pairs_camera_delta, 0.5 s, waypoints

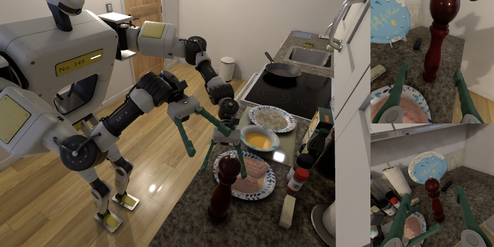R 73 52 575, 56 73 -39, -80 37 -47, 124. L 132 168 684, -16 88 -44, -99 -12 11, 124. Camera 703, 3 -78 -63

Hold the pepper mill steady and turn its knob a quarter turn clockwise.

R: position x=-26 y=-22 z=+11 rotation rx=-0.4 ry=-2.6 rz=-2.1 | L: position x=+5 y=-31 z=+17 rotation rx=+0.2 ry=+0.2 rz=+0.4
